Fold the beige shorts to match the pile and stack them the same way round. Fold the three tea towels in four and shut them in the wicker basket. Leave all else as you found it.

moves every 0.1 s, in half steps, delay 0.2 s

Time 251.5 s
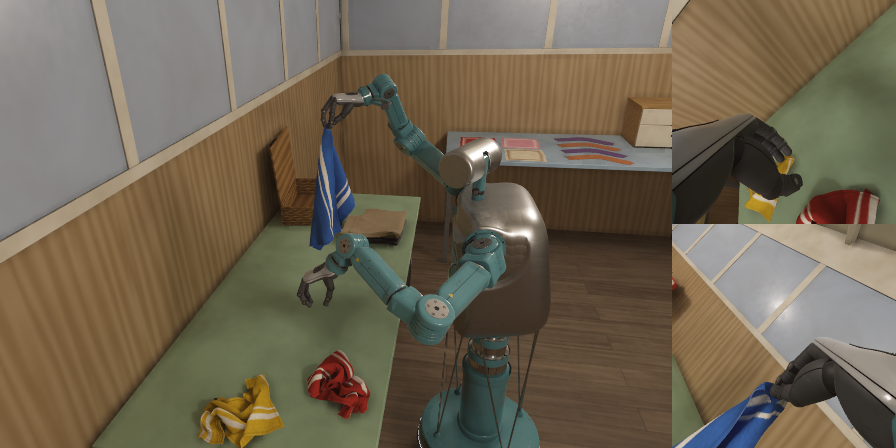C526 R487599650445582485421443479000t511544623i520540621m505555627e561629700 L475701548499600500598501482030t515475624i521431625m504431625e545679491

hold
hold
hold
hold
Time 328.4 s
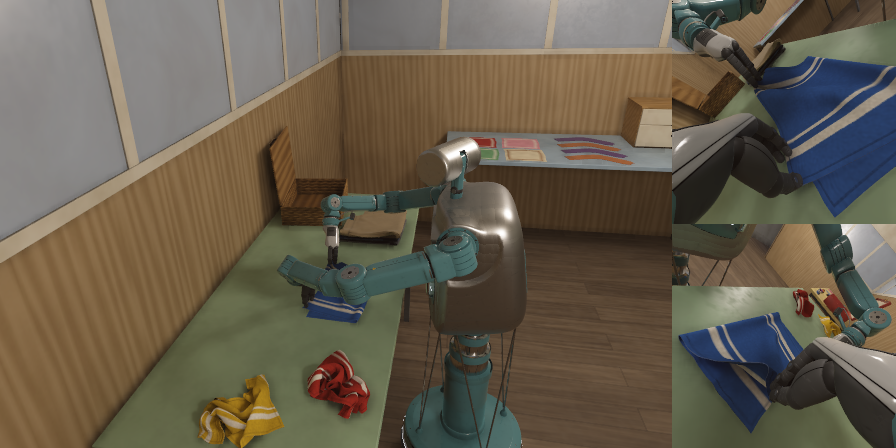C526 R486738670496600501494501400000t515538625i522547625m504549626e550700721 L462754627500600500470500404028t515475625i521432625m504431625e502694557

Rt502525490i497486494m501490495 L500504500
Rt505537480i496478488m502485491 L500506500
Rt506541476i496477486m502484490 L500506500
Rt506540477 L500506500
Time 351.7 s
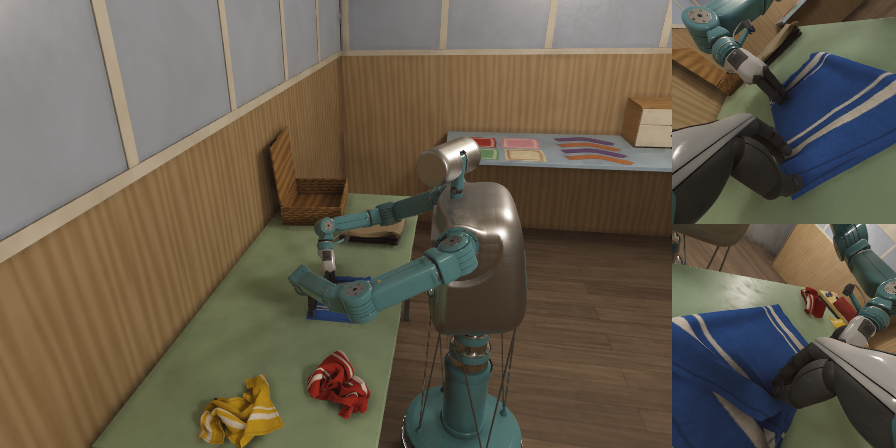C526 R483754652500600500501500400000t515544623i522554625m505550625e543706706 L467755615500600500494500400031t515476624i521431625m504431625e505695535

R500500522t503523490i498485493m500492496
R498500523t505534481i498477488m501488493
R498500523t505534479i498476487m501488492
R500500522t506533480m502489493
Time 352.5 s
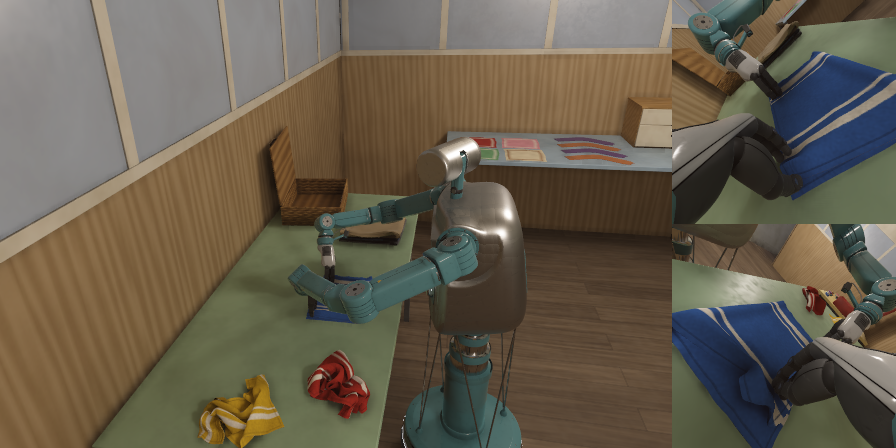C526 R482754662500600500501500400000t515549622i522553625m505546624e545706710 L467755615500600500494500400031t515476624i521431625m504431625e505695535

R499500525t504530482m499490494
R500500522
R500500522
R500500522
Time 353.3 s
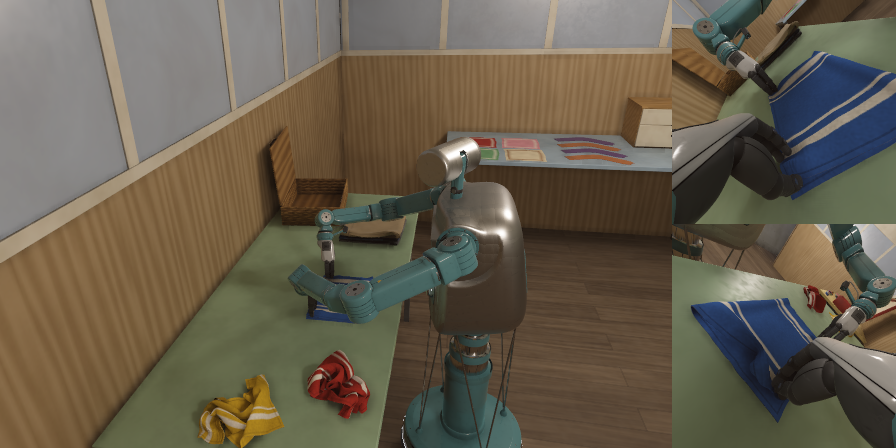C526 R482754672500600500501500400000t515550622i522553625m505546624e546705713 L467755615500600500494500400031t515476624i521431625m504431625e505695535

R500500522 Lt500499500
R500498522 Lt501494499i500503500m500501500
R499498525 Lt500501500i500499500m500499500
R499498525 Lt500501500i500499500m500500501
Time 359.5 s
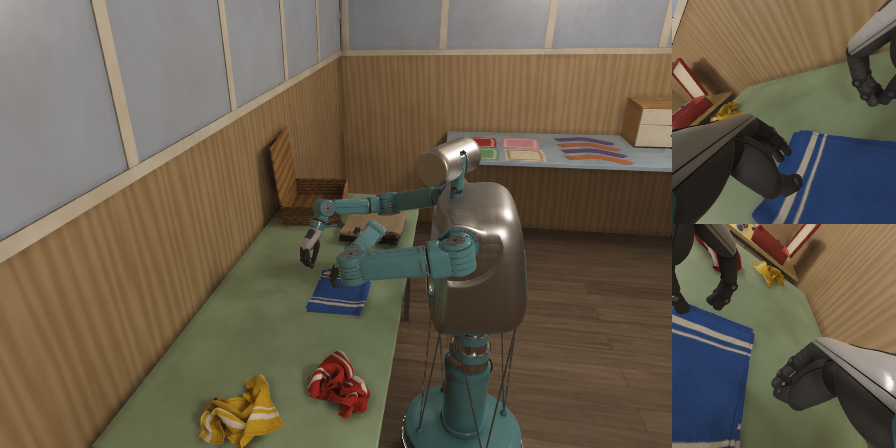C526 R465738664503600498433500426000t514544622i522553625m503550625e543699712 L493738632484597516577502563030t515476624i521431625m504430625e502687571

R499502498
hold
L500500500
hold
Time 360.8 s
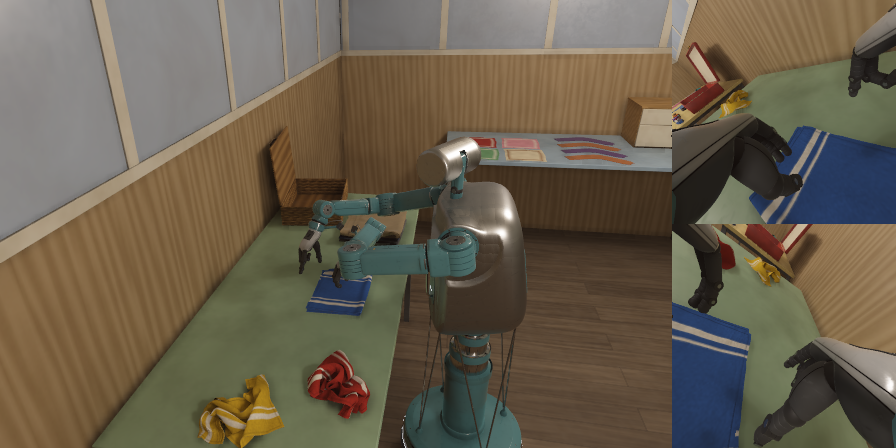C526 R464738663502600498430500428065t513491624i516600626m506542577e542699712 L494738633483597517570500572030t515476624i521431625m504430625e503685575

Rt501500500m500501498
Lt500501501i500497501m500501500
Rt501501500 Lt500510502i499488502m500510494
Lt500523502i497475502m501522477
Rt501500500 Lt500530499i495470498m502523462
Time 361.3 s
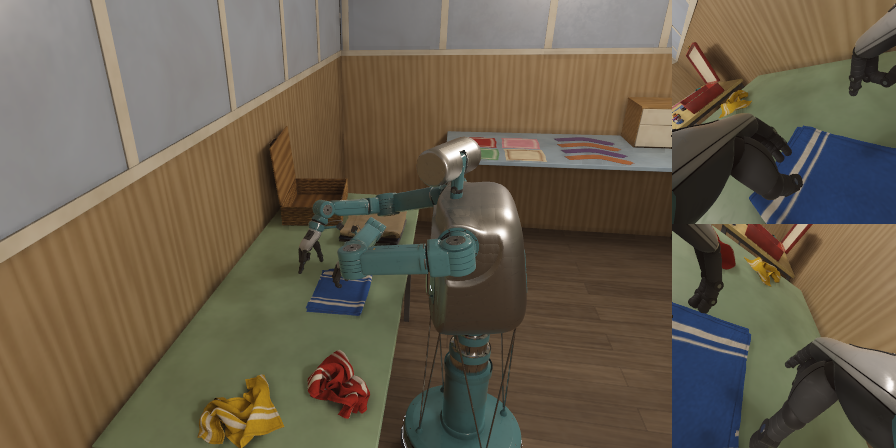C526 R464738663502600498430500428070t514487623i515601625m506543575e542699712 L494738633483597517570500572031t515476624i521430625m504431625e503685575

Lt500528497i495475496m502514460
Lm501505472
Lm501502489
Lm500501494
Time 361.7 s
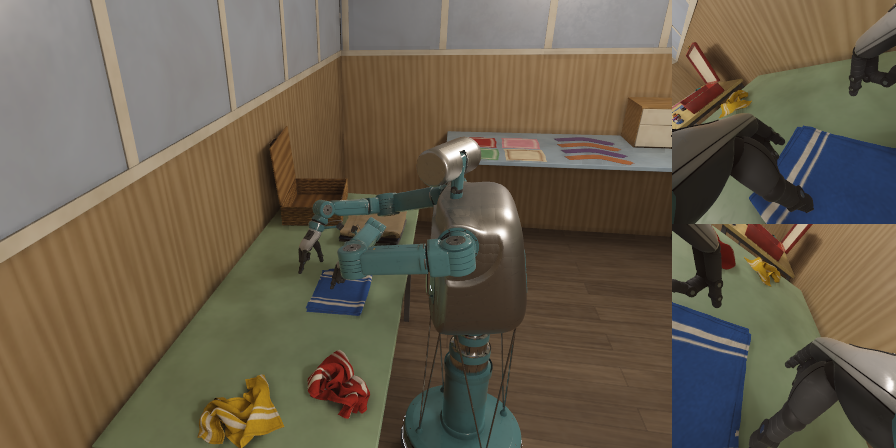C526 R464738663502600498430500428070t515488623i515601625m506543574e542699712 L494738633483597517570500572061t515504625i517401626m506455589e503685575

hold
B500499501
B498493508
B495482519
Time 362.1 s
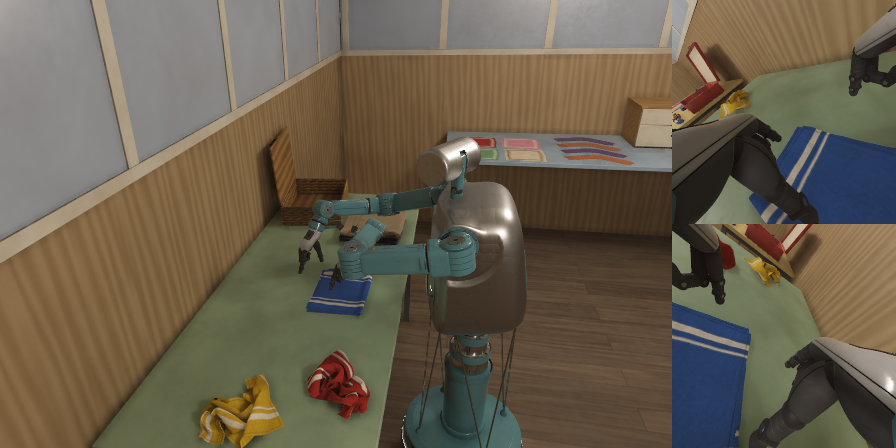C526 R464738663502600498430500428070t515487623i515601625m506543574e542699712 L494738633483597517570500572072t515512623i515394624m506456575e503685575

B492470530
B491460540
R501500502 B489452549
B488446556
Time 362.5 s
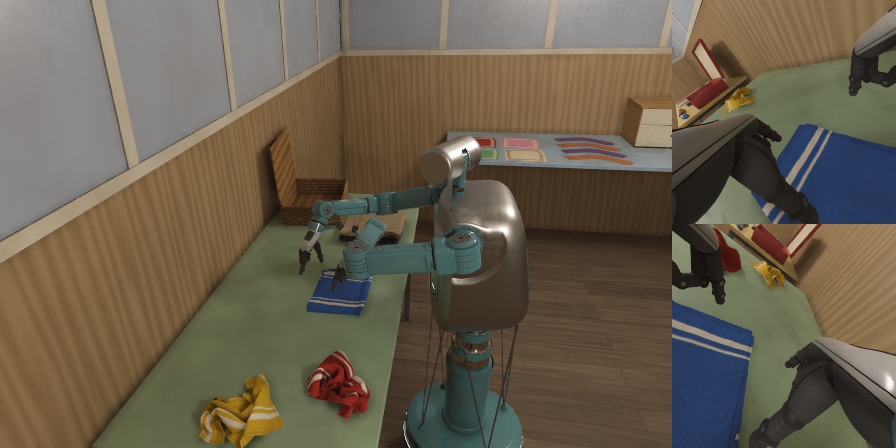C526 R465738661503600498434500425070t515487623i515601625m506543574e540699715 L496738634482597516566500575072t515512623i515394624m506456574e508685576

L501500502 B487441560
B487438563
B487438564
B487440563
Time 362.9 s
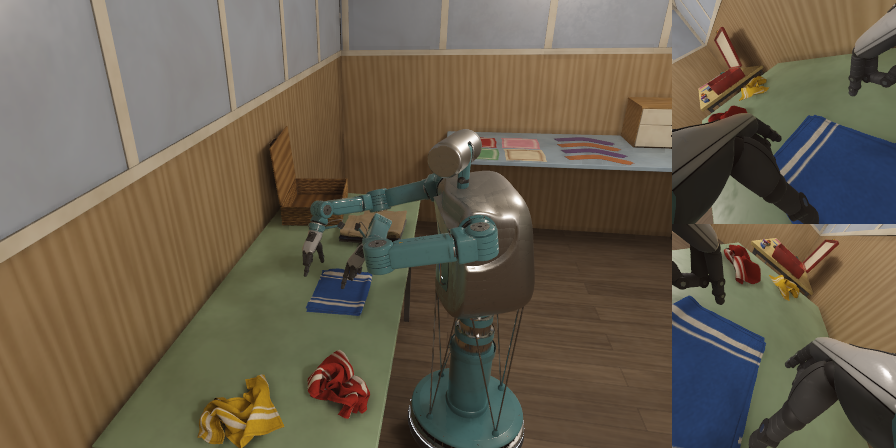C526 R468738659503600498448500415070t515487623i515601625m506543574e533699724 L503738637480597513552500585072t515512623i515394624m506456574e525685582

B488443559
B489449553
B490456545
B492465536
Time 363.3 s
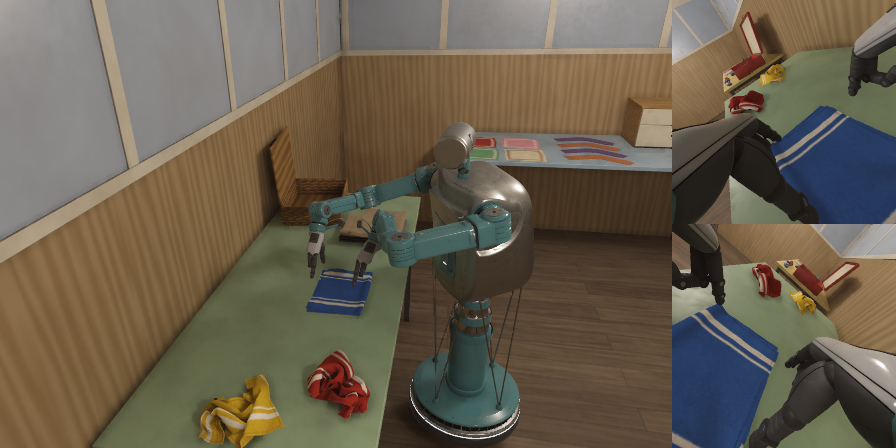C526 R471738656503600499466500406070t515487623i515601625m506543574e523699733 L510738642478597508535500594072t515512623i515394624m506456574e542685592

B494475526
B496487515
hold
hold
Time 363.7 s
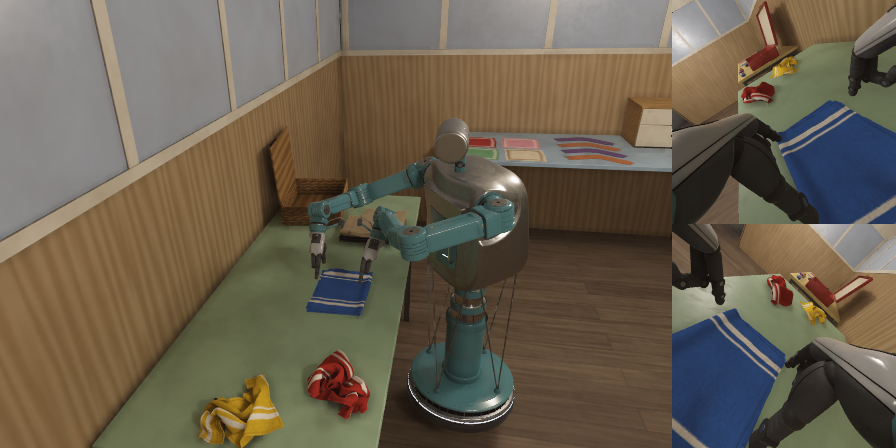C526 R473738656503600499477500403070t515487623i515601625m506543574e516699738 L514738646477597505523500597072t515512623i515394624m506456574e552685600

hold
hold
hold
hold
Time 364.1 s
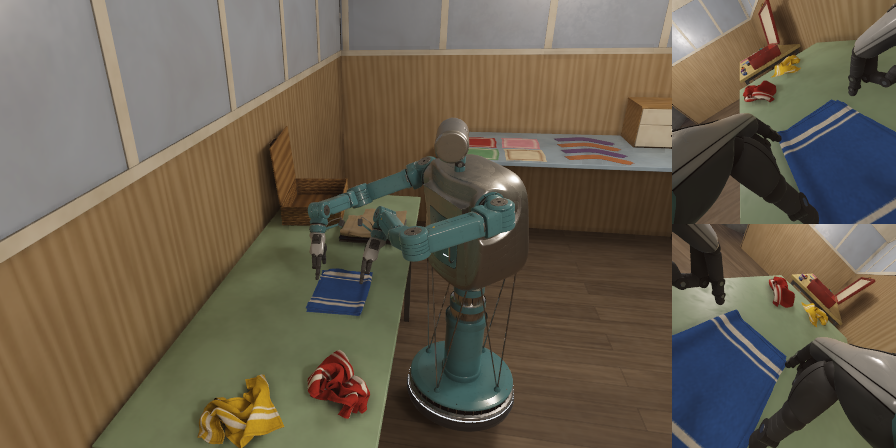C526 R474738655503600499478500403070t515487623i515601625m506543574e515699737 L514738645477597505522500597072t515512623i515394624m506456574e552685600

hold
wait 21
Ri500504499
hold
hold
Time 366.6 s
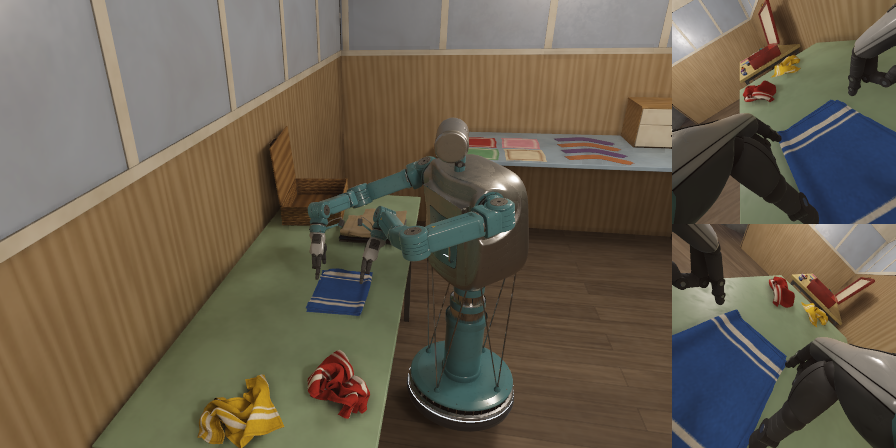C526 R474738655503600499478500403070t515487623i515602625m506543574e515699738 L514738646477597505522500597072t515512623i515394624m506456574e553685600

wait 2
R500502500t500510502i500496501 L500502500t500496501i500504501
R500506500t500516502i500491502 L500506500t500490502i500510502e498490501
R500510500t500517501i500487501 L500510500t500487501i500511501e497486504
R499514498t500512500i500486500 L500512500t500487500i500513500e497490504
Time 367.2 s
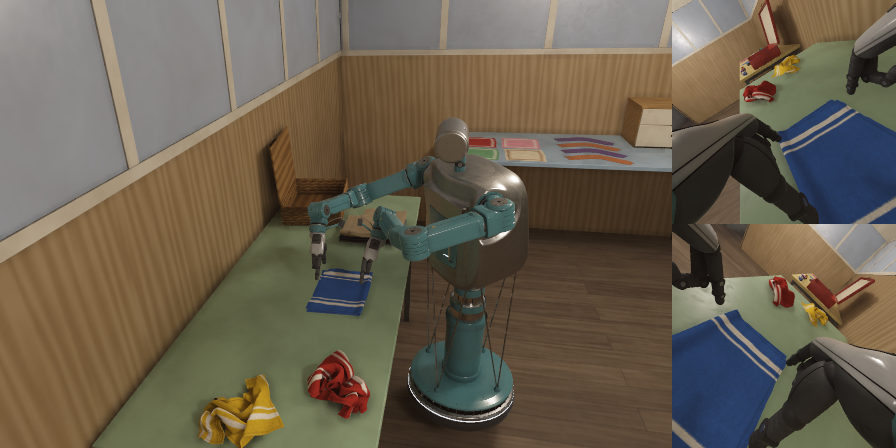C526 R474738655503600499478500403070t515489623i515605624m506543574e515699737 L514738646477597505523500597071t515512623i515395624m506456574e553685600

R499514498t500511500i500489500 L498514501t500490500i500512500e499498503
R499514498500498500500t500513500i500489500 L497514499500498500500t500489500i500513500
R502514499t500516500i500487500 L500514500t500487500i500513500
R502514499i500488500 L500514500t500488500i500512500
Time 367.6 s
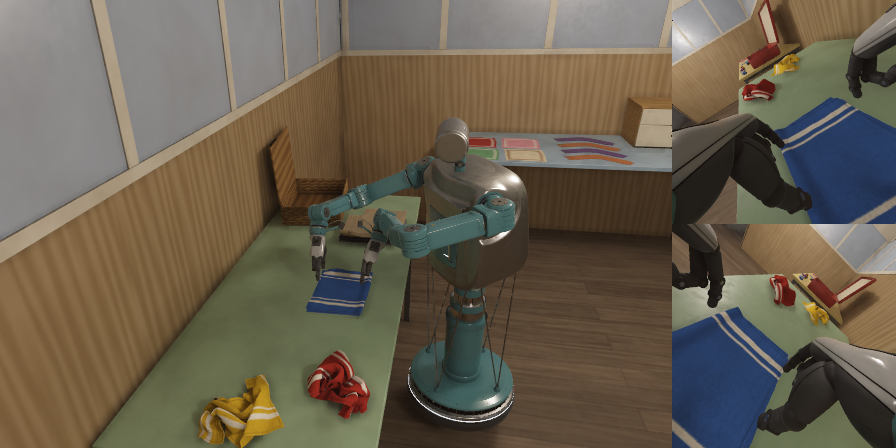C526 R474741655503600499478500403044t515507624i515588625m506543574e516700737 L514741646477597505523500597048t515497624i515411625m506456574e552683601

R500514500t500508500i500489500 L498514501t500489500i500511500
R499514498t500506499i500492499m500500499 L500514500t500491500i500505500
R499514498t500498500i500499500m500501500 L500514500t500497500i500504500
R499512498t500502499i500496499 L500514500500498500500t501494499i501509499m500500499
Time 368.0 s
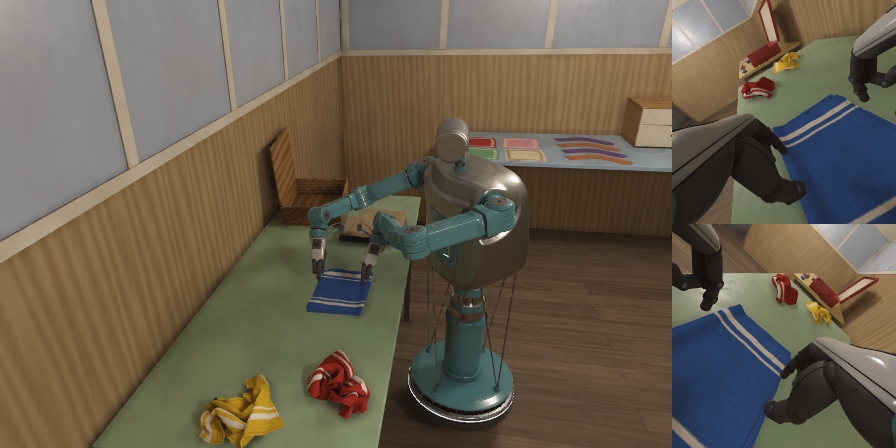C526 R474744655503600499479500402022t515522624i515575625m506543574e516701737 L514744646477597505522500598028t515483625i515425625m506456574e552685601

R500514500500498500500t501514496i501484496m500500498 L500514500t500499500i500502500m500500501
R502514499t500501500i500499500m500500501 L498514501t501492499i501507499m500500499
R501514497t500506499i500495499m500500499 L498512501t499500500i499497500m500500501
R499514498t499492502i499508502m500500501 L500512500
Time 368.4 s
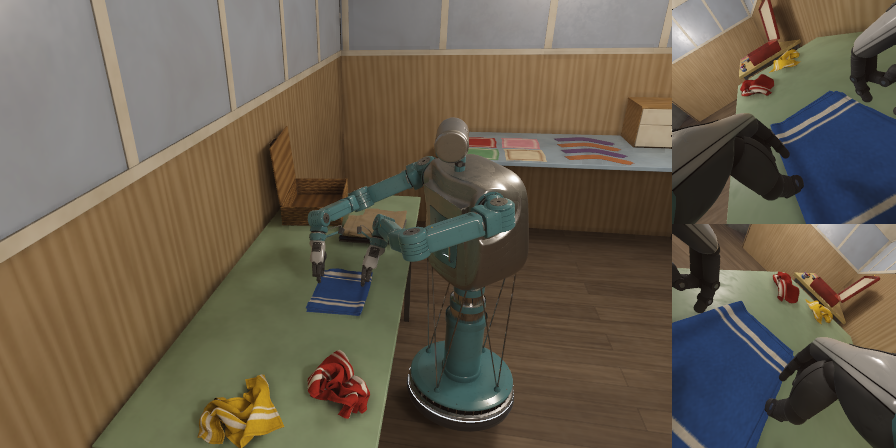C526 R473747654503600499479500402015t515526623i516567624m506544574e517702736 L514747646477597505521500598018t515477624i516433625m506457574e552687602

R500514500 L500514500
R500514500 L499514498500498500500t500501500
R499514498 L500514500
R499514498500498500500 L498514501
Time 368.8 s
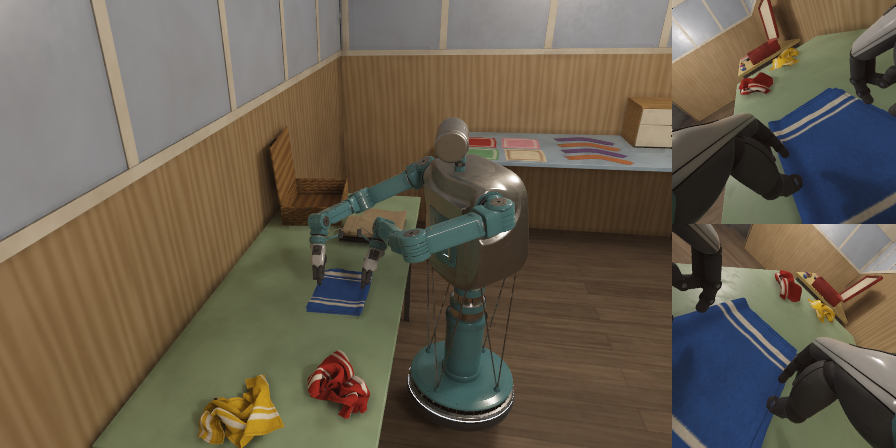C526 R474750654503600499479500402015t515526624i515568625m506544574e517703735 L514750646477597505521500598018t515476624i515430625m506457574e553688602

R500514500 L498514501
R500512500 L500514500
R499510498 L500510500
R499508498 L500508500
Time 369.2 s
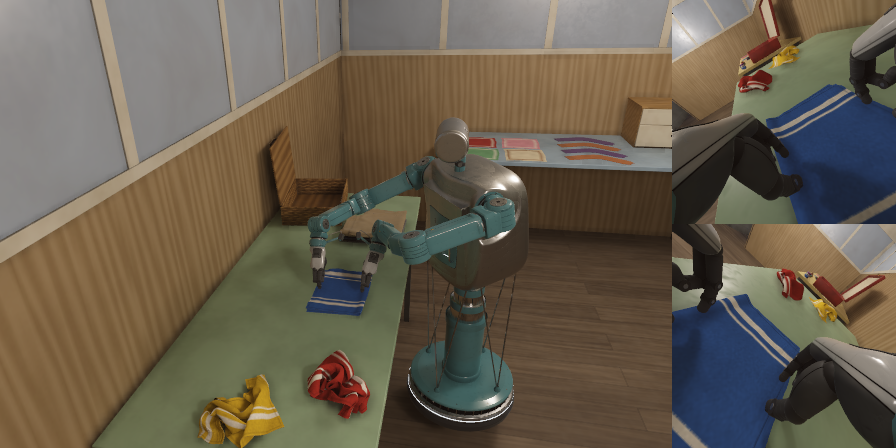C526 R473752654503600499480500402018t515523624i515570625m506543574e518705735 L513752646477597505520500598018t515476624i515430625m506456574e553690603

hold
hold
hold
R500500500 L498500501
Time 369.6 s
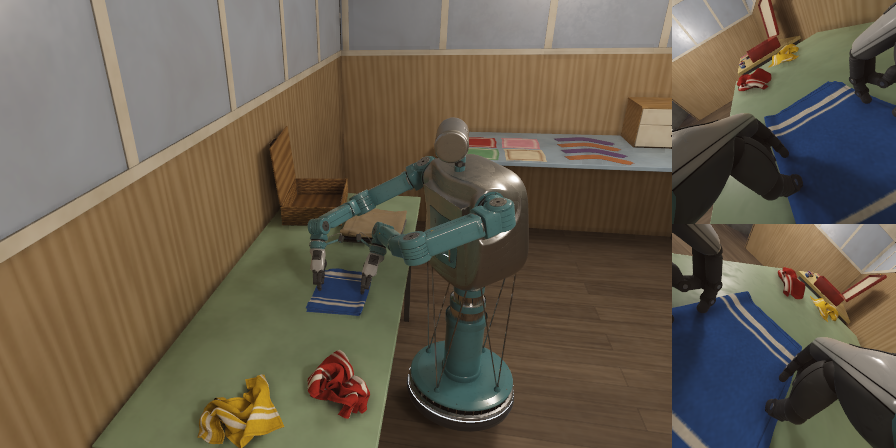C526 R473754654503600499480500402018t515523624i515570625m506543574e518705734 L514754646477597505520500598018t515476624i515430625m506456574e553691603

R500504500 L498504501
R500506500 L498506501
R500506500 L500506500
R500506500 L500504500
R500506500 L497506499
